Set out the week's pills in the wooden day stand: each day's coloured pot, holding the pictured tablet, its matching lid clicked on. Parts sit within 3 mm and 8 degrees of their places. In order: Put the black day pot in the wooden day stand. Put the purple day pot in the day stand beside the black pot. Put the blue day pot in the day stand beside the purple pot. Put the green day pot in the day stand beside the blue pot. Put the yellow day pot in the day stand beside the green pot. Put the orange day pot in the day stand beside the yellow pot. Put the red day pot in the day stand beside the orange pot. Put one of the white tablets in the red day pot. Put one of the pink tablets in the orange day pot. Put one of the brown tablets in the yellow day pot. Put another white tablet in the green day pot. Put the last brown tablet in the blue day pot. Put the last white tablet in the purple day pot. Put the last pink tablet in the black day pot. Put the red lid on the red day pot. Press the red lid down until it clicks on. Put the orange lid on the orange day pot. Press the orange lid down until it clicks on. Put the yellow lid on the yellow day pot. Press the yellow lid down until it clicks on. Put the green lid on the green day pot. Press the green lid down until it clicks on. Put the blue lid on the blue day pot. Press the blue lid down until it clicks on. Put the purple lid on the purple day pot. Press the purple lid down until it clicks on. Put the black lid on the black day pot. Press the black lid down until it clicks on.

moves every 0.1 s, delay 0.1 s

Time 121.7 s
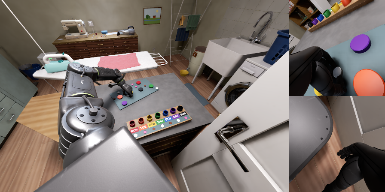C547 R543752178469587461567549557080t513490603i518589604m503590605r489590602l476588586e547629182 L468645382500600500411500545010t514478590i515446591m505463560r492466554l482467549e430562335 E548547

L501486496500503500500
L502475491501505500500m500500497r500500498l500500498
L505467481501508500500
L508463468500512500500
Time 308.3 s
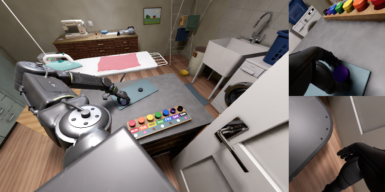C547 R543752178469587461567549557080t513490603i518589604m503590605r489590602l476588586e547629182 L463641362500600500400500494036t513485604i520436605m505436605r492466555l482467550e408551316 E548547

Li499507499m500508498r500500497l501500498
L500497499t501482496i499510499m500510498l501500498
L500493499i499510498r500500498l501500498
L503485498500501500500r500500498l500500498
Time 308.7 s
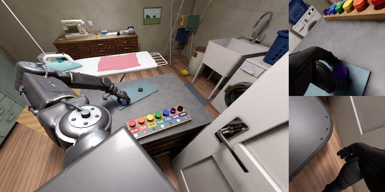C547 R543752178469587461567549557080t513490603i518589604m503590605r489590602l476588586e547629182 L463640362500600500400500494034t513483604i520436606m505436605r492466552l483467547e407550316 E548547

L508475497501502500500r500500498l500500498
L518468495500504500500
L532464492500506500500r500500498l500500498
L545468489500507500500
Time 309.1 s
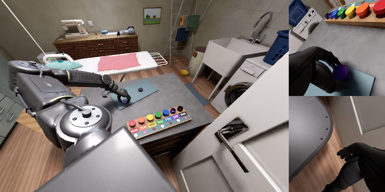C547 R543752178469587461567549557080t513490603i518589604m503590605r489590602l476588586e547629182 L467632361500600500400500497034t513483604i520437605m505436605r492466550l483467545e407547314 E548547

L555477486500508500500
L561487485500509499500r499499498l500499499
L564494484500509499500
L565497484500510499500
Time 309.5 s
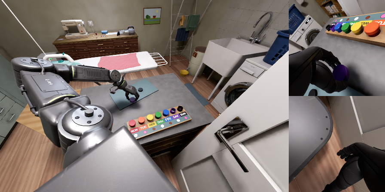C547 R543752178469587461567549557080t513490603i518589604m503590605r489590602l476588586e547629182 L485625357500600500400500507034t513483604i520437605m505436605r492466548l482467544e412549321 E548547

L565498483500510499500
L565498483500510499500
L565499483500510500500
L565499483500510500500
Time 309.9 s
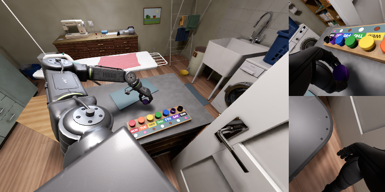C547 R543752178469587461567549557080t513490603i518589604m503590605r489590602l476588586e547629182 L511624351500600500402500521034t513483604i520437605m505436605r491465548l482466543e424556332 E548547

L564499483501509499500
L564499483501509499500
L562499483500508499500e553515521
Re502500499 L557499485500507500500
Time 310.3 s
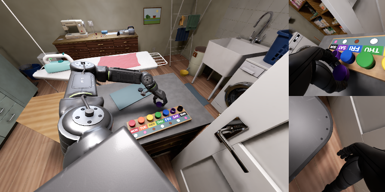C547 R543752178469587461567549557080t513490603i518589604m503590605r489590602l476588586e547629182 L530624346500600500405500530034t513483604i520437605m505436605r491465548l482466543e441563341 E548547

L549498487501505500500
L537498489501504499500
L525498492
L515499495
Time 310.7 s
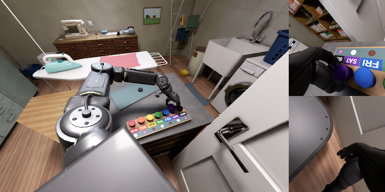C547 R542752178469587461567549557080t513490603i518589604m503590605r489590602l476588586e547629182 L547624342500600500407500536034t513483604i520437605m505436605r491465548l482466543e454566345 E548547

hold
hold
hold
hold
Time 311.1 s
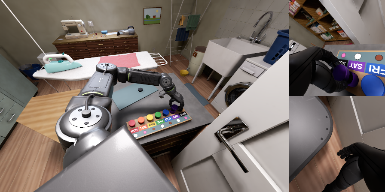C547 R543752178469587461567549557080t513490603i518589604m503590605r489590602l476588586e547629182 L549624341501600500407500537034t513483604i520437605m505436605r491465548l482466543e456566345 E548547

hold
hold
L498500499
hold
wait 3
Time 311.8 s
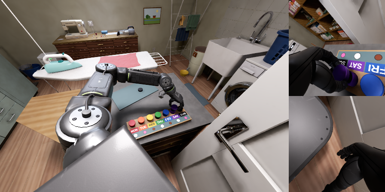C547 R543752178469587461567549557080t513490603i518589604m503590605r489590602l476588586e547629182 L549624341501600500407500537034t513483604i520437605m505436605r491465548l482466543e456566345 E548547

L499504499
L498510499
L498514499t500482496m500510497r500499499l500499500
L499514499
L500512499
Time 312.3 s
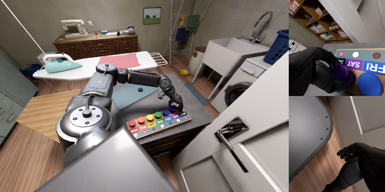C547 R543752178469587461567549557080t513490603i518589604m503590605r489590602l476588586e547629182 L549628341500600500407500537034t512484604i520437605m506436605r491465547l482466543e456568345 E548547

L500509499
L500507499
L500505499
L500503499
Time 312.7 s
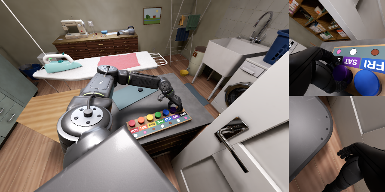C547 R543752178469587461567549557080t513490603i518589604m503590605r489590602l476588586e547629182 L549631341500600500407500537034t511484605i520437605m506436605r491465547l482465543e456569344 E548547

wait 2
Lt501491499i500504500m500505499
Lt501500500i500500501m500501500
L500499499t500501500i500499500m500499500
L499498499t500501500i500498500m500498500
L499494499t500501500m500498500
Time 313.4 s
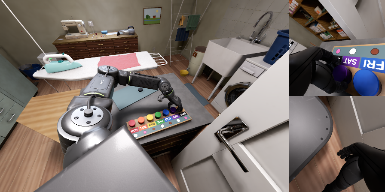C547 R543752178469587461567549557080t513490603i518589604m503590605r489590602l476588586e547629182 L549632341501600500407500537038t512486605i520436606m506435605r491465547l482465543e457569344 E548547

L499489499t500502500i500497500m500497500
L500487499t500503500i500497500m500497500
L500488499t501496500i500504500m500503500r500502509l501502507
L500490499t501494500m500505500
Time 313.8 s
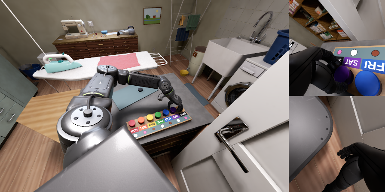C547 R543752178469587461567549557080t513490603i518589604m503590605r489590602l476588586e547629182 L549629341501600500407501537043t512488605i520433606m506432605r491465547l482465543e456568344 E548547

L500492499i500505500m500505500
L500494499t501495500i500506500m500505500l500500502
Lt500495500i500506500m500505500
L500499499t500495500i500506500m500505500
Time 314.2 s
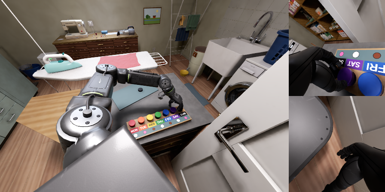C547 R543752178469587461567549557080t513490603i518589604m503590605r489590602l476588586e547629182 L549626341501600500407500537029t513481605i520441606m506439605r491467556l482467550e456567345 E548547

L500501499t500495500i500506500m500505500
L500503499t500495500i500506500m500505500
L499503499t500495500i500506500m500505500
L499504499t500495500i500507500m500506500
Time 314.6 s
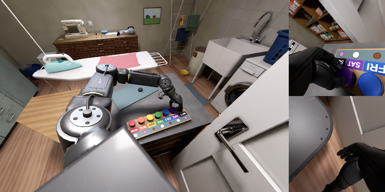C547 R543752178469587461567549557080t513490603i518589604m503590605r489590602l476588586e547629182 L549627341501600500407500537016t513475605i520448606m506445605r491467556l482467550e456568345 E548547

L499504499t500495500i499507500m500506500
L500505499t500494500i499507500m500506500
L500506499t500494500i500505500m500506500
L500506499t500494500i500504499m500506500
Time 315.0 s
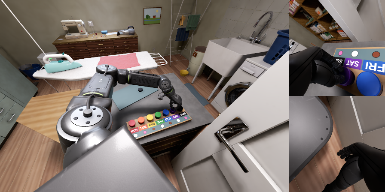C547 R543752178469587461567549557080t513490603i518589604m503590605r489590602l476588586e547629182 L549629341501600500407500537002t513469605i520456606m506452606r491467556l482467550e456568344 E548547

L499506499t500497499i500503499m500502499
L500508499t501489497i499504499m499505498r500499499l500500499
L500508499t501486495i499504498m499505497r500500498l500500498
L500509499t502479491i498508496m499508496r500500497l501500498
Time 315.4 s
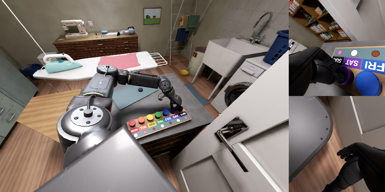C547 R543752178469587461567549557080t513490603i518589604m503590605r489590602l476588586e548629182 L549629342501600500407500536000t513466605i520459605m505458604r491466555l482467550e457569345 E548547

L501510499t502481492i498507497l501500498
L501511499t502481492r500500498l501499498
L502512498r500500498l501500498
Lr500500498l500500498
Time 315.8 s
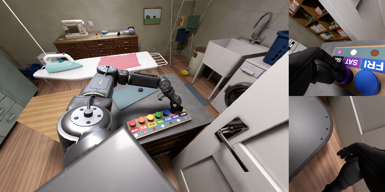C547 R543752179469587462567548557080t513490603i518589604m503590605r489590602l476588586e548629183 L549629342501600501407500536000t513464604i521460605m505460603r492466552l483467547e457569345 E548547

L502513499r500500498l500500498
Lr500500498l500500498
Lr500500498
L502513499r500499498l500499498
Lt501483492m499504498
Lr500499499
Li498506497r500499499l500499499
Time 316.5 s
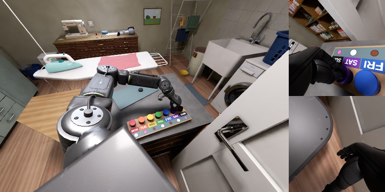C547 R543752179469587462567548557080t513490603i518589604m503590605r489590602l476588586e548629183 L549629342501600501407500536000t513464604i521460605m504460603r492466548l482466543e457569345 E548547

hold
L502514499
Li497505498r500499499
Lt502483493i496505498m501504498
L502511499
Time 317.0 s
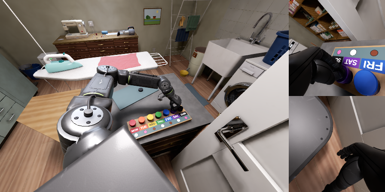C547 R544752179470587462567548557080t513490603i518589604m503590605r489590602l476588586e548629183 L549630342501600501407500536000t512463604i521461604m504461603r492464547l482465543e457569345 E548547

L501506500
L500503499i498506497
L499502499i498507497
L499498498
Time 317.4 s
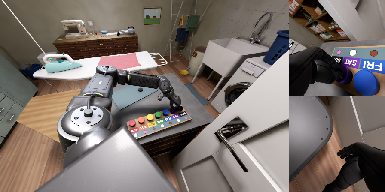C547 R543752178469587461567549557080t513490603i518589604m503590605r489590602l476588586e547629182 L548629341500600500407500537000t513462604i520460605m504461603r492464547l482465542e455569344 E548547

L499493498
L499488498e499492501
L499486498
L498488500t501489495i498504498m500502499r499500501l500500501
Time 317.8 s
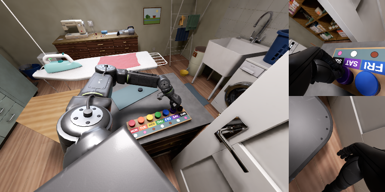C547 R543752178469587461566549557080t513490603i518589604m503590605r489590602l476588586e547629182 L547626341501600500407500537000t513461603i521460605m505460603r492464547l482465542e454567344 E548547

L496493503t500505500i500492501m501489502r500500503l501502502
L490497510500498500500t500524502i500477501m501479502r500502506l501501504
L483499518500496500500t500530501i500477500m501477501r500501504l501502506
L474500526500493500500i499481499m500481500
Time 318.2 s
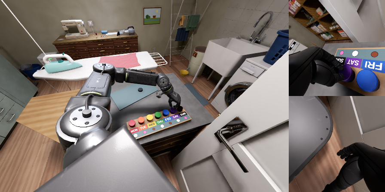C547 R542752178469587461566549557080t513490603i518589604m503590605r489590602l476588586e546629182 L544625344501600500406500535025t513479605i521441606m506442605r492466552l482467547e452566344 E548547

L467499534500490500500t500512499i499489499m500488500r500500502
L461500540500487501500m500494500
L458499545500485501500r500500502l500500501
L457500546500484500500r500500502
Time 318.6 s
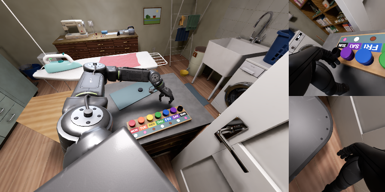C547 R543752178469587461567549557080t513490603i518589604m503590605r489590602l476588586e546629182 L530625360500600500402500519048t513491604i520431605m506430605r492466554l482468550e442564341 E548547

L456500547500483500500
L456499546501482500500
L455499546501481501500
L456499546501482500500
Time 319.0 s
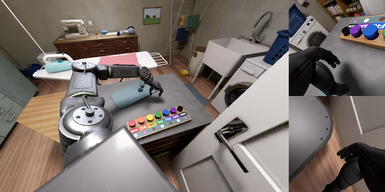C547 R543752178469587461567549557080t513490603i518589604m503590605r489590602l476588586e547629182 L515625376500600500400500497048t513491604i520431605m506430605r492466555l482468550e434561338 E548547

L456500546500482500500
L456502546500483500500
L457506544501485501500
L462510539501487501500
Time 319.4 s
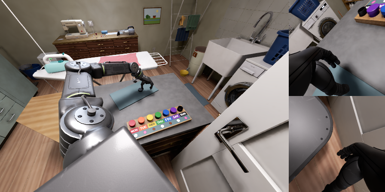C547 R543752178469587461567549557080t513490603i518589604m503590605r489590602l476588586e547629182 L500626393501600500403500477048t513491604i520431605m506430605r492466555l482468550e431560336 E548547

L470515531501490501500
L479517521501493500500
L488515512501495500500
L494510505
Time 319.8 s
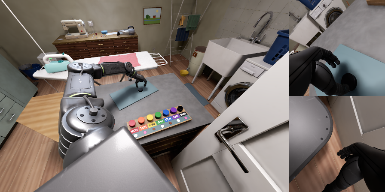C547 R543752178469587461567549557080t513490603i518589604m503590605r489590602l476588586e547629182 L493631400501600500405501470048t513491604i520431605m506430605r492466555l482468550e432562337 E548547

L498505501
hold
hold
hold
hold
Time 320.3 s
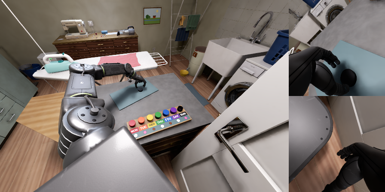C547 R543752178469587461567549557080t513490603i518589604m503590605r489590602l476588586e547629182 L492633400500600500405500469048t513491604i520431605m506430605r492466555l482468550e433563337 E548547

hold
hold
L501498498
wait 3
L499504499e502499502
